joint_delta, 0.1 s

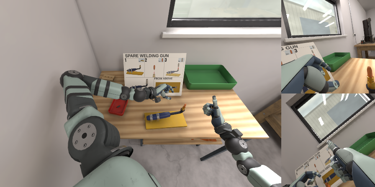R joints 80 22 63 85 -39 -10 -8, 508 126 1063, -35 93 9, 93 34 13, 0, tips 55 80 67, 19 34 50, 5 30 48, -10 28 44. L joints 105 91 47 131 -12 29 -59, 492 277 1009, 55 -53 -65, -83 -39 -39, 18, tips 12 -18 104, 13 -61 105, 5 -36 62, -9 -34 55. Torso joints 757. Base. Head 52 49. Camera 103 63 1487, 41 52 -75, 78 -62 0

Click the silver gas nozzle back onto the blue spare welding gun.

R500468504500506530493500t499500500i500504497m500505497r499503497 L500501500499500499500499t500500500i500500500m500500500r500500500 B500500500 E499500
